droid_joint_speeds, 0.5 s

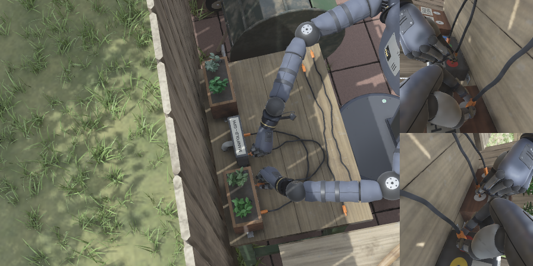R joints 81 -5 -96 50 76 -31 -38, 690 168 52, 60 -2 -80, 4 100 0, 0, tips 14 37 125, 16 57 126, 7 45 63, -10 43 55, -22 42 51. L joints 76 51 -85 66 124 -44 -107, 694 300 52, 60 1 -80, 0 100 1, 0, tips 14 -36 124, 16 -57 126, 7 -45 63, -10 -43 56, -22 -42 51. Torso joints 680. Base. Camera 764 845 1894, 6 -40 -91, -97 18 -15

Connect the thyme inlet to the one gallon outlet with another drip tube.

[-0.06, -0.09, 0.12, -0.25, 0.16, -0.02, -0.33, 1.00, 0.000, 0.019, -0.010, 0.004, -0.020, -0.011, 0.000, 0.000, 0.000, 0.000, 0.000, 0.000, 0.000, 0.000, 0.000, -0.01, -0.11, 0.04, -0.19, 0.03, -0.07, -0.08, 1.00, 0.001, -0.012, -0.007, 0.002, 0.009, -0.005, 0.000, 0.000, 0.000, 0.000, 0.000, 0.000, 0.000, 0.000, 0.000, 0.000, 0.000, 0.000, 0.002]
